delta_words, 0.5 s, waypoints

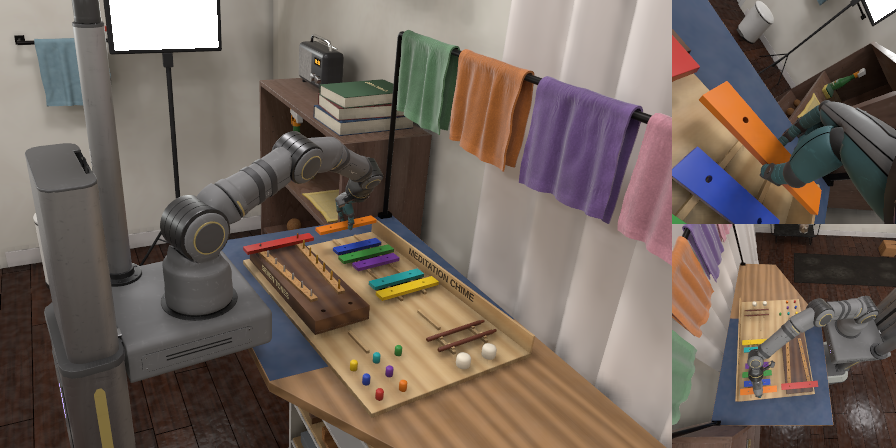R 61 758 1558, 11 99 6, -49 0 87, 16, tips 13 18 105, 13 57 106, 5 36 57. Base. Camera 838, 2 44 90, 100 -4 0

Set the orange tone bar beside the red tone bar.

R left 97 up 51 near 91 tipaway 0 close 15t501506499i501493499m500500501 B500500500
